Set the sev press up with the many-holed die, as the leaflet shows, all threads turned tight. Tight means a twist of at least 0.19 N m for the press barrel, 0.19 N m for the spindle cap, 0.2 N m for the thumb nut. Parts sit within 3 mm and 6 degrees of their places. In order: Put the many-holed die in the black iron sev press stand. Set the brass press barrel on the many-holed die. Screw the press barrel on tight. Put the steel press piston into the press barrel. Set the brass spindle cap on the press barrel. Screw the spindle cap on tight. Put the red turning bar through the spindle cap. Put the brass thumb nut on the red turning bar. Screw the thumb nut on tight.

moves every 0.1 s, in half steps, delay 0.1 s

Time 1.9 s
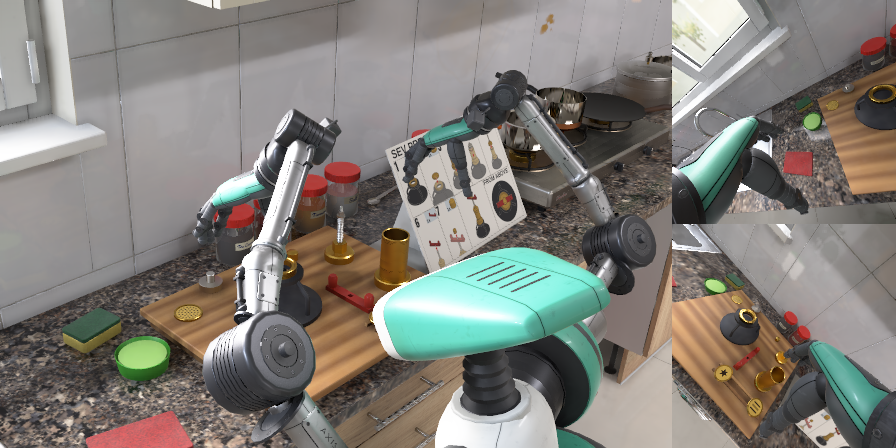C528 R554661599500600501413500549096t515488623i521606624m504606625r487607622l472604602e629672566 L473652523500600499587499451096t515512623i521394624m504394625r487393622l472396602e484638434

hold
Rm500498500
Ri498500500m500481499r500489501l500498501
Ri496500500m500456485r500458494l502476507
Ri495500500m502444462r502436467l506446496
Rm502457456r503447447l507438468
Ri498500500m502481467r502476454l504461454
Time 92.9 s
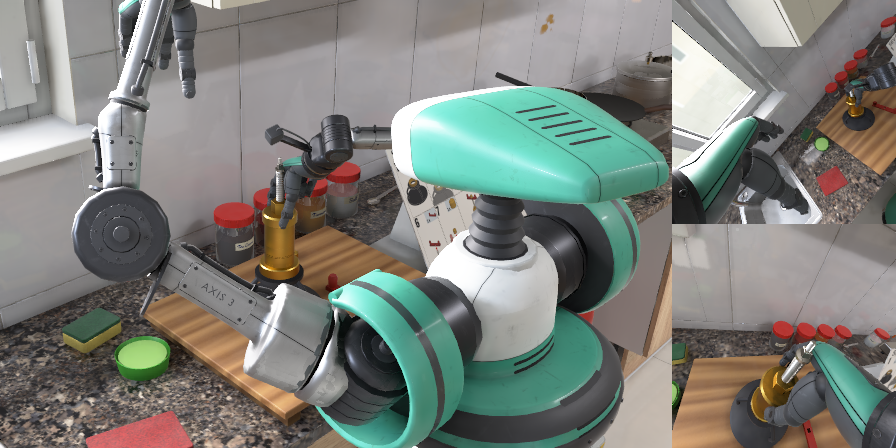C528 R482677599471595489466500594066t516505625i524586625m506587625r490541556l478542551e588636586 L452584509501600500546500411096t515512623i521394624m504394625r487393622l472396602e449604440

R498498504498404504500r500500505l501498504
R496498503499410502500r500500503l501499504e504510500
R495500502499412502500r500500502l500500503
R495498502499410502500r500500502l500500503
R496498500498418504500t500503500i500496500m500496500r500500505l500499503
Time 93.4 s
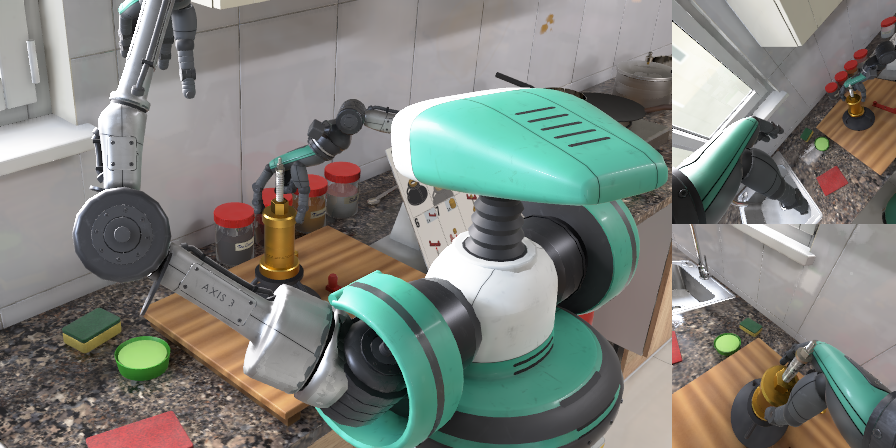C528 R482677599490595470406501535067t515505625i524587625m506587625r490540562l478540557e593640586 L452584509501600500546500411096t515512623i521394624m504394625r487393622l472396602e449604440

R496500498498444504500t500504500i500495500m500495500
R499500497499470502500i500495500m500495500
R501498498500484500500t500500499i499500500m500499500
R501500498500506500500t500506500i499498500m500497499r500500499l501501499
Rt500512500i499495500m500494499r500500497l501501497
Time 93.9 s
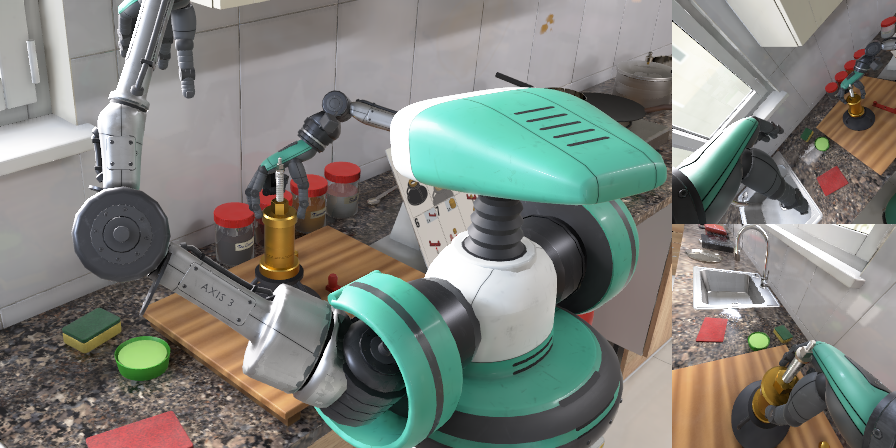C528 R481676599500595467400500498062t515507624i524584625m506584626r490540566l478539559e582643586 L452584509501600500546500411096t515512623i521394624m504394625r487393622l472396602e449604440

R502498501t501516500i500493500m500493499
Rr500500497
Rt501516498i500491499m500490498r500500497l500500498
R500500500500510500500l500500498
R502500501500526500500r500500497l500500498
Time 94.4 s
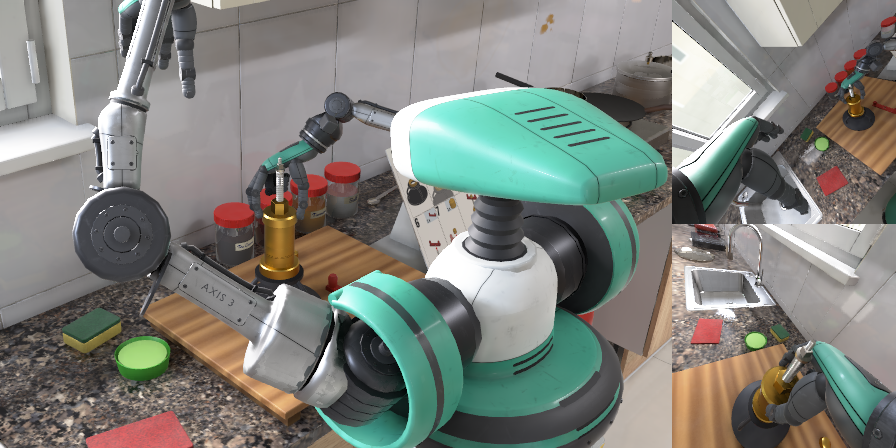C528 R482676599498595467400500504059t515509625i524582625m507584625r491540562l479540556e583643586 L452584509501600500546500411096t515512623i521394624m504394625r487393622l472396602e449604440

R504500502501546498500r500500497l500501498
R504500502501570498500
R506498501500584500500i499493500m499492499r499501497l500501498
R505500498500588500500
R505500498500588500500
